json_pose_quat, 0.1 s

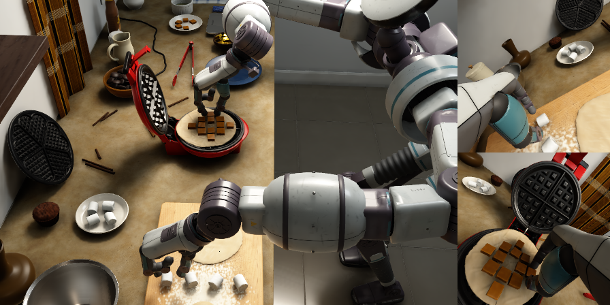R 680 19 81, 3 0 -100, 100 -8 2, 6, tips 21 39 153, 24 77 155, 8 55 87. L 804 566 71, 0 0 -100, -100 6 0, 16, tips 21 -33 153, 23 -84 155, 9 -55 92. Camera 727 1212 999, -6 -74 -67, -100 9 0
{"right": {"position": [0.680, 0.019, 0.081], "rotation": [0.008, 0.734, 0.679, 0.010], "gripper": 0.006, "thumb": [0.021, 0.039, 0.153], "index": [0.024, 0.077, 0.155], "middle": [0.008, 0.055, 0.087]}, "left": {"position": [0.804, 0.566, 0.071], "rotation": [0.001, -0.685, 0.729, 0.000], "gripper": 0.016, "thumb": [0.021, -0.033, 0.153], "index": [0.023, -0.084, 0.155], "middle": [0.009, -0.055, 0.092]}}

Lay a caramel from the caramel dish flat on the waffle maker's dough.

{"right": {"position": [0.678, 0.019, 0.083], "rotation": [0.011, 0.736, 0.676, 0.007], "gripper": 0.000, "thumb": [0.022, 0.042, 0.153], "index": [0.024, 0.075, 0.155]}, "left": {"gripper": 0.017, "index": [0.022, -0.084, 0.154], "middle": [0.009, -0.055, 0.093]}}
